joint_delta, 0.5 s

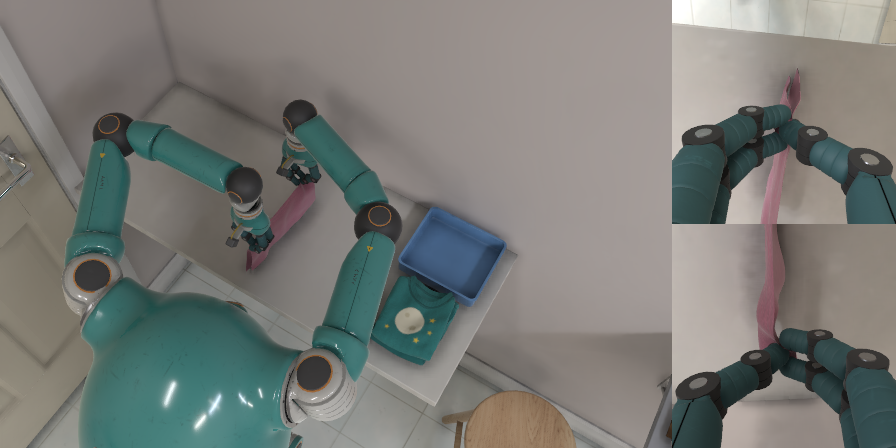R joints 115 25 -72 62 93 -92 -22, 569 46 927, 0 3 -100, 11 99 3, 0, tips 0 -5 142, 12 5 144, -12 3 143. L joints 111 53 -71 125 98 -91 1, 368 69 928, 0 2 -100, 10 99 2, 0, tips 0 5 142, 12 -3 144, -12 -4 145. Torso joints 413. Base. Camera -254 -399 2280, 47 20 -86, 40 -92 1

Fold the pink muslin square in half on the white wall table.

R424600519635482565515500t500524484i500480490m500483490 L507382448444459481556500t500476484i500518490m500522487
